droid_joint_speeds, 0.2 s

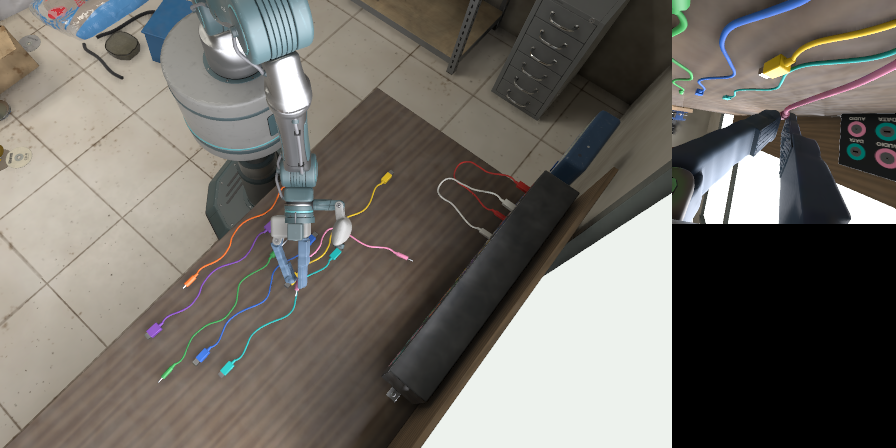R joints 34 49 129 26 -61 8, 460 -406 66, 44 -77 -47, 89 43 13, 7. Torso joints 258. Base. Camera 658 -609 1067, -18 34 -92, 87 50 1

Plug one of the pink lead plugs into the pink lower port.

[0.39, 0.02, -0.36, -1.70, 0.30, 0.05, 0.93, 0.000, 0.000, 0.000, 0.00]
